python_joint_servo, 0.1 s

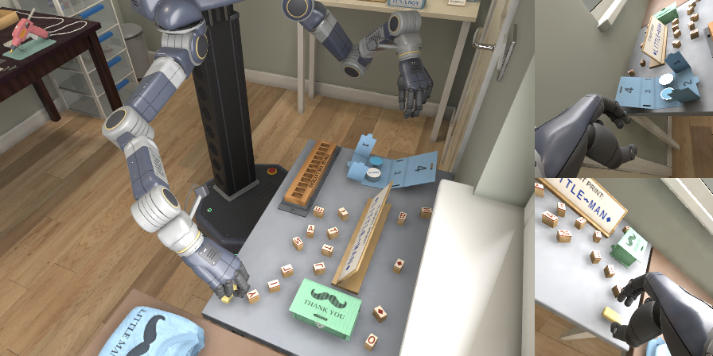R joints 59 75 -70 44 92 -66 -48, 600 -486 43, -1 0 -100, 91 41 -1, 34, tips 15 22 124, 24 71 125, 6 71 125, -10 40 66, -21 39 59. L joints 44 46 -40 101 50 -91 -12, 527 214 115, 8 -5 -100, -85 51 -9, 34, tips 15 -22 124, 24 -71 126, 6 -71 125, -10 -41 65, -21 -39 59. Torso joints 456. Base. Camera 1027 -681 779, -58 44 -69, 64 76 -6
right.servo_j([1.032, 1.308, -1.220, 0.763, 1.600, -1.153, -0.842])
right.gripper.move(0.034)
right.move_thumb(0.015, 0.022, 0.124)
right.move_index(0.024, 0.071, 0.125)
right.move_middle(0.006, 0.071, 0.125)
right.move_ring(-0.010, 0.040, 0.066)
right.move_little(-0.021, 0.039, 0.059)
left.servo_j([0.771, 0.805, -0.704, 1.769, 0.867, -1.591, -0.201])
left.gripper.move(0.034)
left.move_thumb(0.015, -0.022, 0.124)
left.move_index(0.024, -0.071, 0.126)
left.move_middle(0.006, -0.071, 0.125)
left.move_ring(-0.010, -0.041, 0.065)
left.move_little(-0.021, -0.039, 0.059)
torso.move(0.456)
base.move(0.000, 0.000, 0.000)

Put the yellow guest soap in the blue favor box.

right.servo_j([1.027, 1.296, -1.219, 0.753, 1.596, -1.145, -0.852])
right.move_middle(0.006, 0.072, 0.125)
right.move_ring(-0.010, 0.040, 0.065)
left.move_index(0.024, -0.071, 0.125)
left.move_ring(-0.010, -0.041, 0.066)
